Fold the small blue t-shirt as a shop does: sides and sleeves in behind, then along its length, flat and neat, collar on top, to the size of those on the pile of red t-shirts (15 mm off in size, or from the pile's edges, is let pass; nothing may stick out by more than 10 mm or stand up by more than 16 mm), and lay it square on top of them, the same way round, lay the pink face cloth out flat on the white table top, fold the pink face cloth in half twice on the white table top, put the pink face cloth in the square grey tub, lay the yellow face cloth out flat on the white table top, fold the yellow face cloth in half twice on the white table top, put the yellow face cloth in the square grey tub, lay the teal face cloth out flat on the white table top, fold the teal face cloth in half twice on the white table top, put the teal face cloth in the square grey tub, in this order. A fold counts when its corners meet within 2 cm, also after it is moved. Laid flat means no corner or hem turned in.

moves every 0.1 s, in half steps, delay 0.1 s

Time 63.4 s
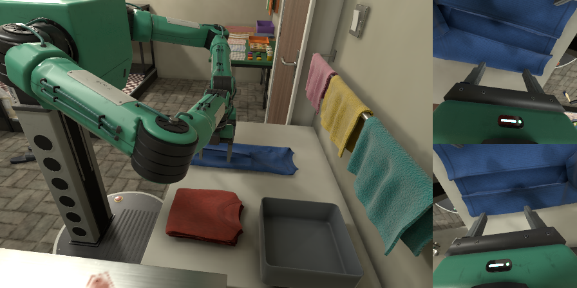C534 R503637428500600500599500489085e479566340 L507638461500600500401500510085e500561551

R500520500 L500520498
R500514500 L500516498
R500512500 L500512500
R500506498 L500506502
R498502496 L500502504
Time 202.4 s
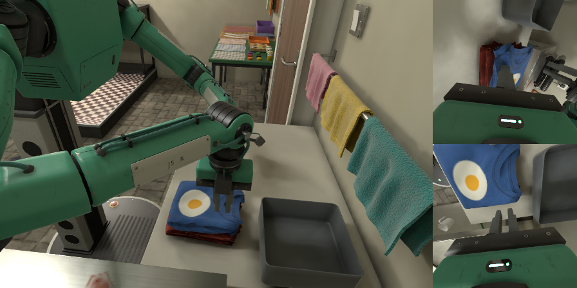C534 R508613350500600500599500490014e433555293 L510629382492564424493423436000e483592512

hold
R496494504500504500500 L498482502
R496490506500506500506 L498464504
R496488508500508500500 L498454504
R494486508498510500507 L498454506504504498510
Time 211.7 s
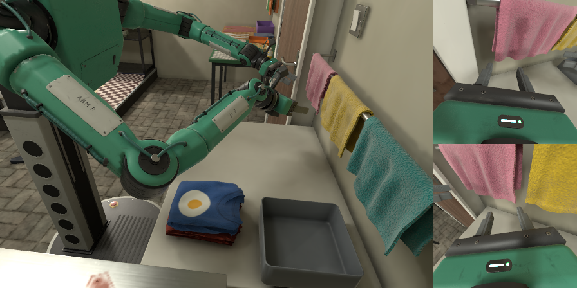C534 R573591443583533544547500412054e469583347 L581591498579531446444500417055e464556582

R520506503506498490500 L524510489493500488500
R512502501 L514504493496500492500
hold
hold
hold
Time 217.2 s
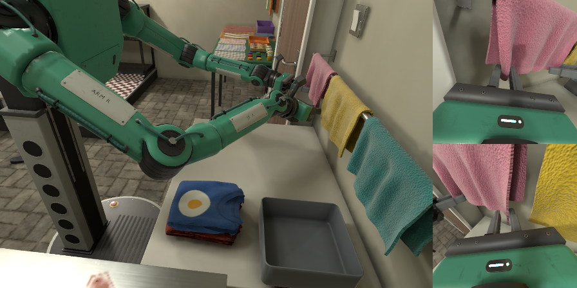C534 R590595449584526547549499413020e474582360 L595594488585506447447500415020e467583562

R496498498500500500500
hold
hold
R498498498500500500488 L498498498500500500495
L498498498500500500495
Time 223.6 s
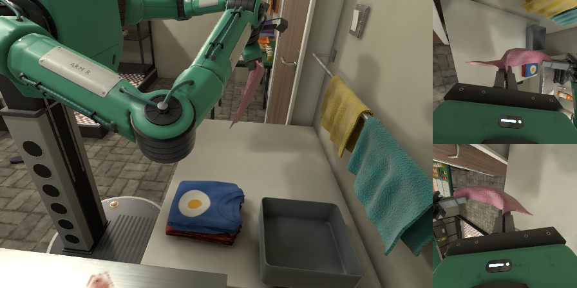C534 R529562451522578558523554419003e480556341 L533563489524577442468449420005e459536590

hold
hold
hold
hold
hold
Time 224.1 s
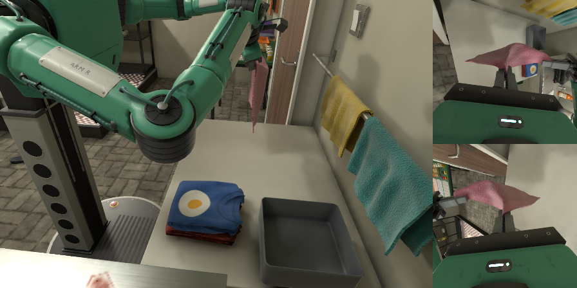C534 R529562451522578558523554419003e480556341 L533563489524577442468449420005e459536590

hold
hold
hold
hold
hold
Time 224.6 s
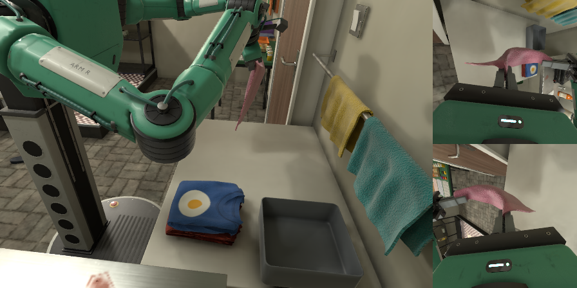C534 R529562451522578558523554419003e480556341 L533563489524577442468449420005e459536590

hold
hold
hold
hold
hold
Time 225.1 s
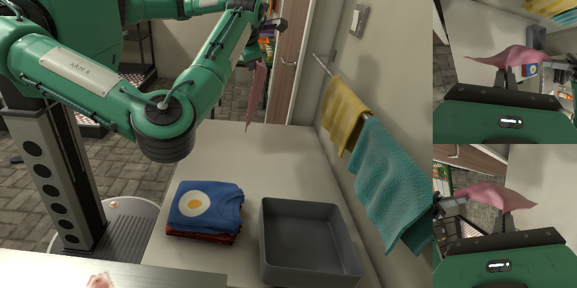C534 R529562451522578558523554419003e480556341 L533563489524577442468449420005e459536590

hold
R498498496 L498500496
R504504490502500502500 L502506490
R507512484 L507512484498500502500
R511518477 L513518479
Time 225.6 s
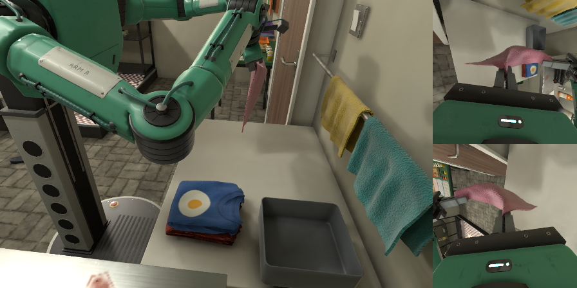C534 R530563450521578559523555419003e480556341 L534564488524577441468449420005e459536589

R513522473500500502500 L513522477
R513526471 L513526475498500502500
R511528471502500502500 L513526475e525506481
R511530471502500502500 L511530473
R509534472502500504500 L509534474500500502500
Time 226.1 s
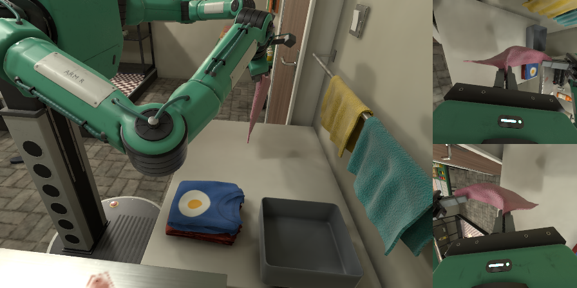C534 R534570443520578559522555420003e477560337 L538571483522577440469448421005e464539586

R505538472 L505540474498502504500
R503540472502500502500 L503542476
R499544470502500504500 L499546476498500502500
R495548472 L495548476496500504500
R491554474502498504500e477522481 L491554476
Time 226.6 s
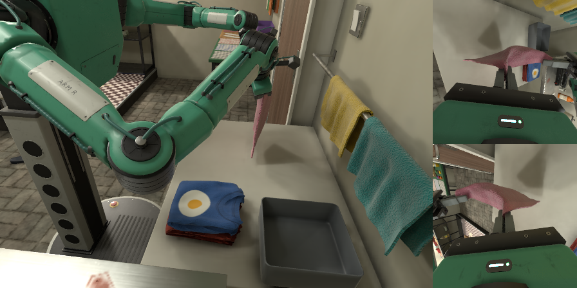C534 R535581436517578561521557421003e472566333 L539582476520577439469446422005e469543582

R489556476502498504500 L489556480496502504500
R485554483502500504500 L483554487496502506500
R480552491502500506500 L478550495496502508500
R468548499504498508500 L468548501496502508500
R456546502504498508500 L458546504494502508500
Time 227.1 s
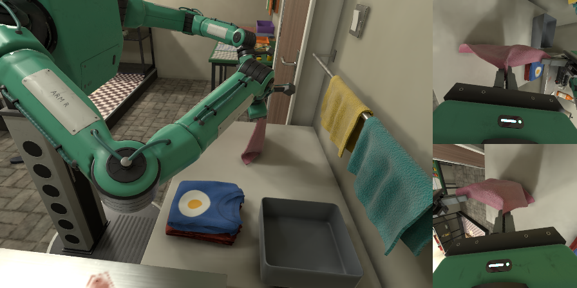C534 R532595432513577562519560422003e466572329 L536597473515576436471442424005e469550580

R448546502504500508500 L450544504494500508500e481508513
R444546501504500508500 L444544503496502508500e481508513
R444544503504498508500 L446544502496502510500
R446544502504498508500 L448546502494502510500
R452546502502500510500 L452546504496500510500
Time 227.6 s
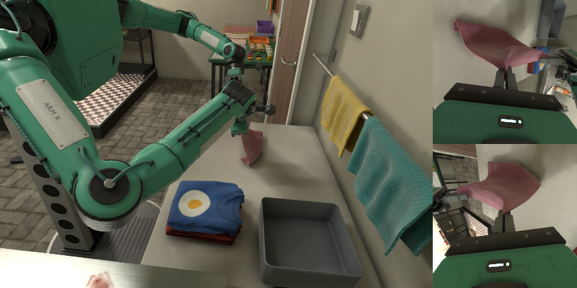C534 R519608433507575565516564425003e458580325 L523609474508574433475436427005e463553584

R452546504502500510500 L452546504497500512500
R454544504504498510500 L456542502497502512500
R456542502504500510500 L456542504497502512500
R458542502504500510500 L458542504496500510500
R456542502502500510500 L458540502496500510500
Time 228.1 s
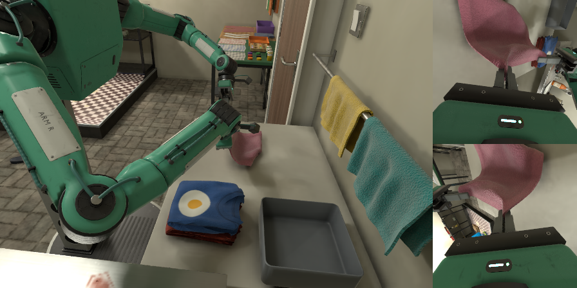C534 R508619434501574567511567427003e450587324 L512620475500573431481432429005e458557586

R458540502502500510500 L460538502496500510500
R460538502502500508500e482512497 L462538504498500510500
R464536502502498508500 L464536504498500508500
R466534502502500508500 L466534504500500508500
R468532501500500508500 L468534503500500508500
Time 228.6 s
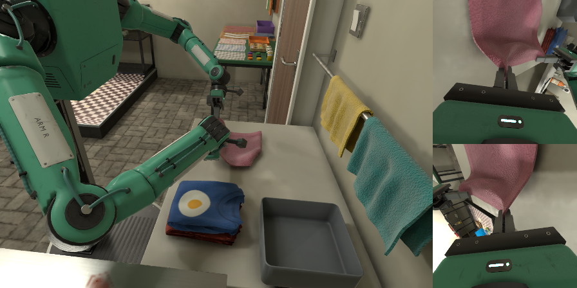C534 R497631435494572569505569428003e444591323 L502632477493570429487429431005e455561586

R468530501500500506500 L470530501500500508500
R472526501500500504500 L474526501500500506500e500504498
R474524501500500504500 L476524501502500504500
R480520501 L480520501
R482518501 L482516501
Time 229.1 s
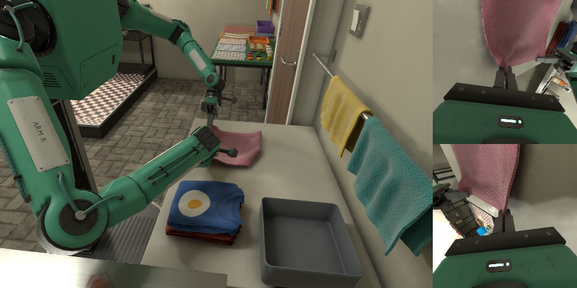C534 R490638435490572569502570428003e440594323 L495640477489571430491429430005e453563586

R488510501 L488508501
hold
R498498498
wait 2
L498498500
R496498500 L496498500
R490498500 L490498500
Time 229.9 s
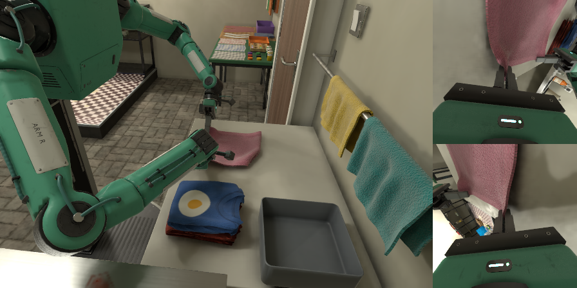C534 R489640436490571569502570428003e439595323 L493641478489571430491429430005e453563587

R482498501 L482498501
R474498501 L474498501
R470498501 L470498501
R466498502 L468500501
R468498501 L466498502
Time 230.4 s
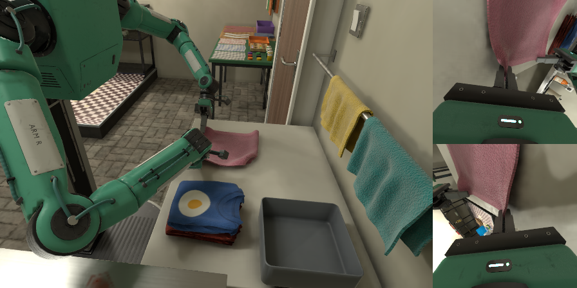C534 R483640436490572569502570428003e437596321 L488641478490571430491429430005e450562588

R468498503 L468498501
R470498501 L472498501
R474498501 L476500501
R482500501 L480498501
R490500500
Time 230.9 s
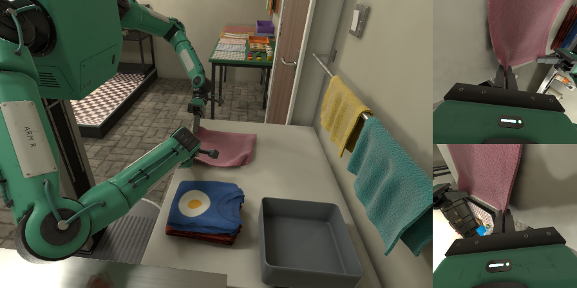C534 R477640437490572569502570428003e433596319 L481641479489571430491429430005e447561590

hold
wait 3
R498498500 L498500500
hold
hold
R500488500 L500486500
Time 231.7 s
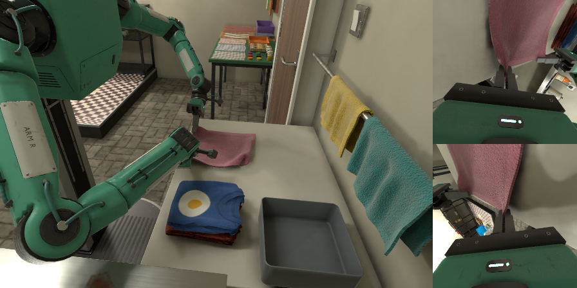C534 R475640437490571569502570428003e432597319 L480642479489571430491429430005e447561591

R502476500 L502474500
R504466498 L504464498
R506460498 L506460498
R508456498 L508458498
R508454500 L508454498
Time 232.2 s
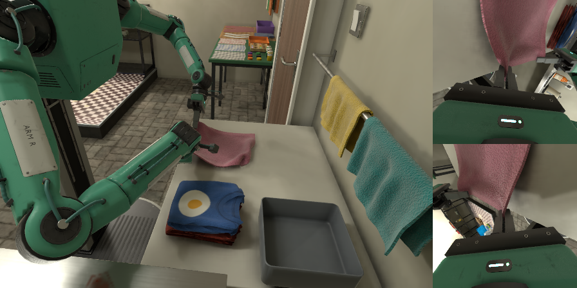C534 R477634437490572569502570428003e434595319 L481635479489571430491430430005e446558592

R510450500 L510450498
R512448499 L512446497
R516446497e526478497 L512444495
R516442497e528476497 L516442495
R518440497 L518440497e510478502
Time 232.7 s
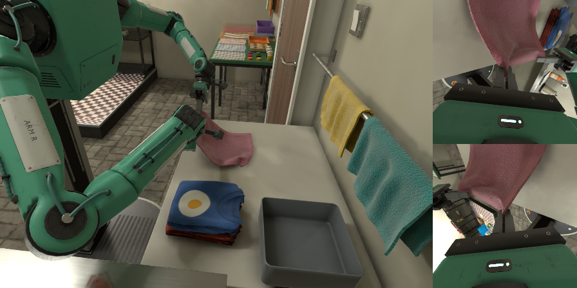C534 R480623437490572569502570428003e439591318 L484624479489571430491430430005e446554593

R520438499500500498500 L520438497500500498500
R522436497500500496500 L522434495502500496500
R526432497498502496500 L524432495504500494500
R530432497498502496500 L528432495504500494500
R534432496498500496500 L532432495504498496500
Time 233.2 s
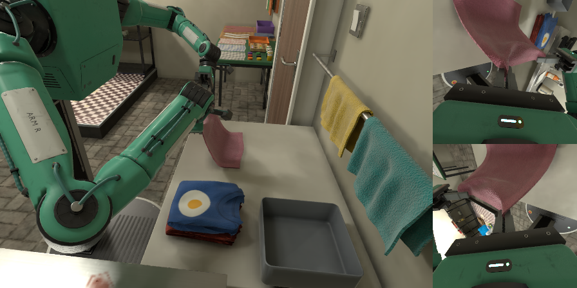C534 R486605436492572568503569428003e447584318 L490606478491572432489431429005e448548594

R536436496498500496500 L536434494502498496500
R538438496498500496500 L538436494502500496500
R540442494498500496500 L540442494504500494500
R544446494498502494500 L542446494504500494500
R550450494498502494500 L548450494504498494500e535488480
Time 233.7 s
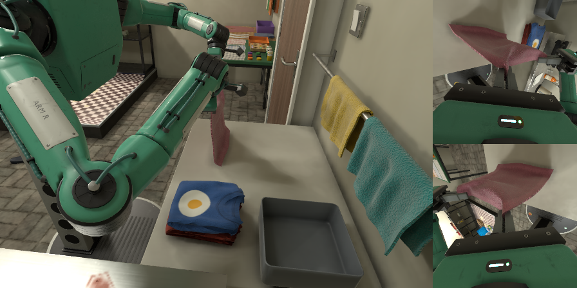C534 R496589436495574567506567426003e456576321 L500590477495575434486434427005e453545592

R554452496498502496500 L554450494504498494500e539484478
R558454495498500496500 L560452493506498494500
R562458495498500494500 L562456495506500494500
R564462495498502494500 L562462493504500494500
R564470493498502494500 L562468493504500494500
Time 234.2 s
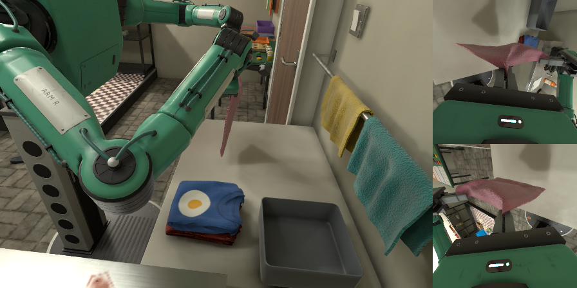C534 R509578435498576565508565425003e465569325 L514579476499577436484437424005e463542586

R562480493498500496500 L562478495504498494500
R560488493498500496500 L560488495504498496500
R558492495e523480523 L558494493
R556498493 L556496493
R552498494 L554498494
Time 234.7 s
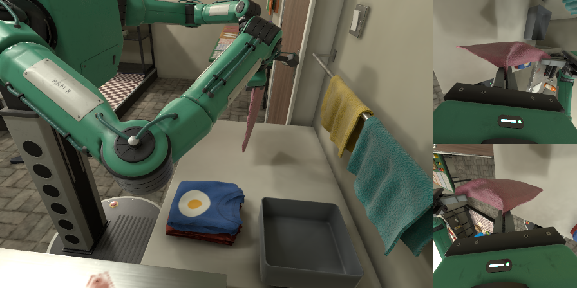C534 R528572433501577564510563423003e472563331 L532573474502579438481440422005e472542579

R550500494 L550498496
R548498496 L546498494e529498471
R546498496 L544498496e527494473
R540498494 L542498496
R536500494 L538498496
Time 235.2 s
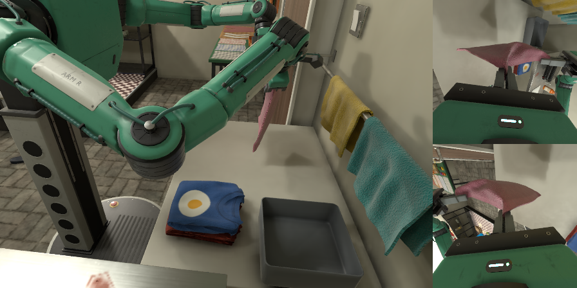C534 R542572432501577564510563423003e476560337 L546573473502579438481440422005e479542572

R532498495 L532498495
R526498497 L526496495
R514498497 L514496497
hold
L496498500502500498500
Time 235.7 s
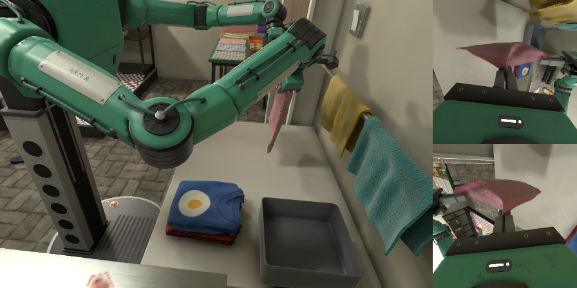C534 R550572431501577564510563423003e479559341 L554573472502579438481440422005e483542567

hold
R498498498 L498498498
hold
hold
hold
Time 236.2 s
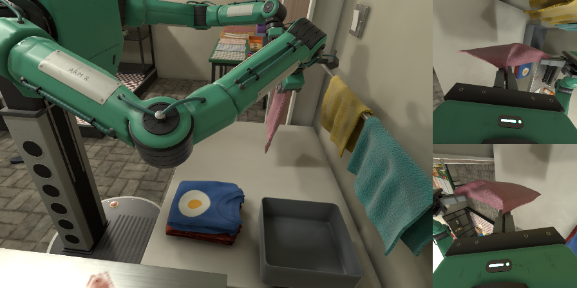C534 R550572431501577564510563423003e479559341 L554573472503579439481440422005e483542567

hold
hold
hold
hold
hold
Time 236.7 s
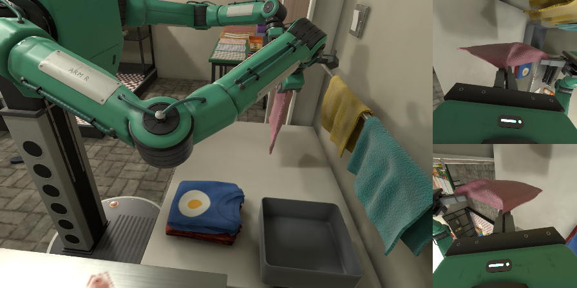C534 R550572431501577564510563423003e479559341 L554573472503579439481440422005e483542567

hold
hold
hold
hold
hold
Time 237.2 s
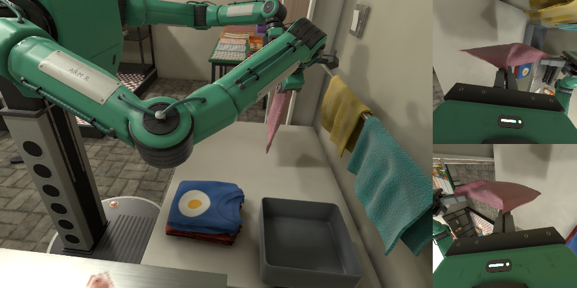C534 R550572431501577564510563423003e479559341 L554573472503579439481440422005e483542567

hold
hold
hold
hold
hold
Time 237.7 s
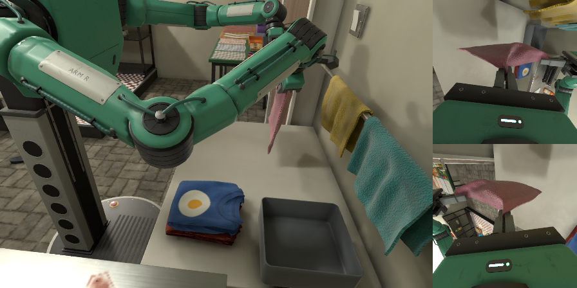C534 R550572431501577564510563423003e479559341 L554573472503579439481440422005e483542567

hold
hold
hold
hold
hold
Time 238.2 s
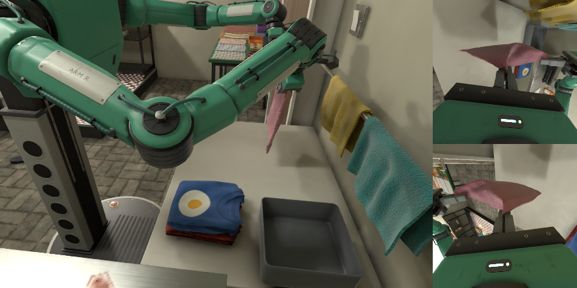C534 R550572431501577564510563423003e479559341 L554573472503579439481440422005e483542567

hold
hold
hold
hold
hold
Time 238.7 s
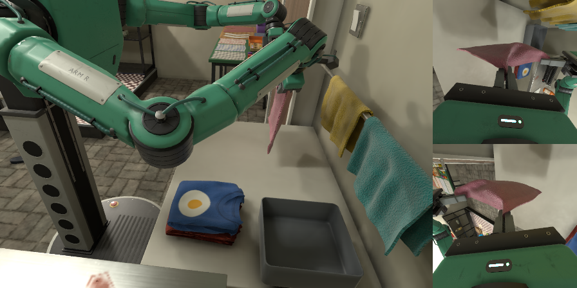C534 R550572431501577564510563423003e479559341 L554573472503579439481440422005e483542567

hold
hold
hold
R514502497 L514502497500500502500
R532506495498500502500 L532506495
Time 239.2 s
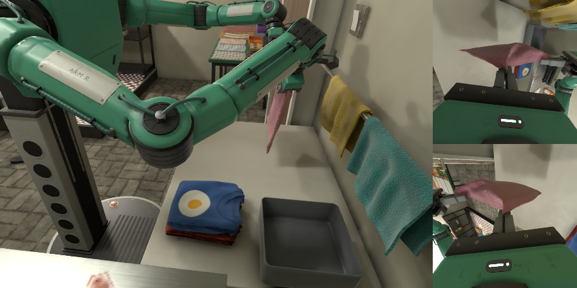C534 R550572431501577564510563423003e479559341 L554573472503579439481440422005e483542567

R542512492498500504500 L542512494500500504500
R540518492500500504500 L540516494
R534520492 L534520492502500504500
R528524493500502502500 L528524493502500504500
R524534491500502504500 L524534491502500504500
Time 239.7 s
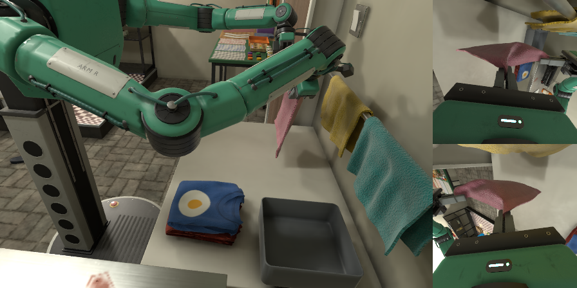C534 R560576430498577564508564423003e482557348 L564577471500579439483440422005e489543559

R518544491500500506500 L520542493502500504500
R504542494500500506500 L506542494500500504500e511514477
R488532497500500504500 L488532499500498504500
R460522500500500504500e487518481 L460522502500498504500
R438516503 L438516505498500504500
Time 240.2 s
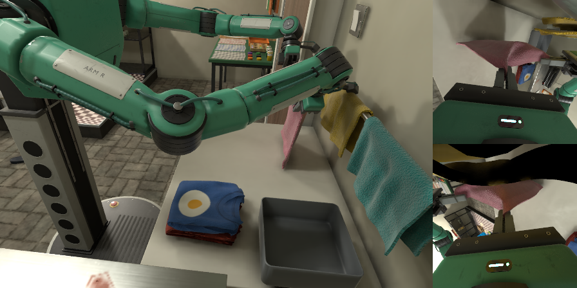C534 R563586429495577564505564424003e483560352 L568587470496579439486439422005e491547554

R430512503502500504500 L430514507498500506500
R430512505 L432510507
R434510505502500506500 L434510505498500506500
R434508505502500506500 L434508505498500506500
R432506505502500506500 L434508505498500506500e473504531
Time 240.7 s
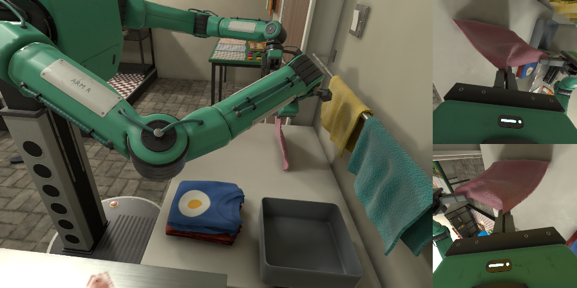C534 R547590430493576565503565424003e476568341 L551591472493578438488438423005e483550565

R432506505 L434508505e473498531
R432510505502500504500 L432512505498502504500
R432516505e475518473 L432516505
R434520505 L434520505496500502500
R434522505502500500500 L434522507
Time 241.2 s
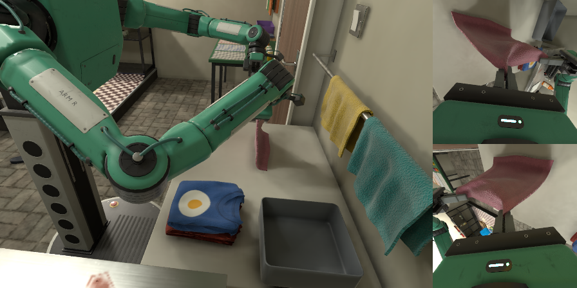C534 R530593432491575566501566425003e468573333 L534594473490577437490436424005e474551575

R438526505 L438526507496500500500
R440528505502498500500 L440530505
R444534505 L446536504498500502500
R448540502502500500500 L450540504498500502500e475506517
R452544502 L452544504496500500500
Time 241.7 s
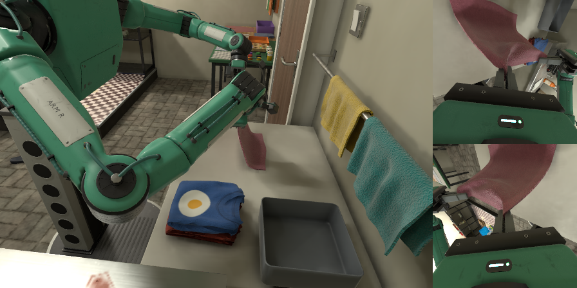C534 R514601434490574567502567426003e460580327 L519602475490575435490434426005e465553582

R454546504502500502500 L452546502
R456548504 L456550502498500500500
R458550502502500500500 L460548502498500502500
R460548502 L462548504498500502500
R462548502502500500500 L464548504496500500500
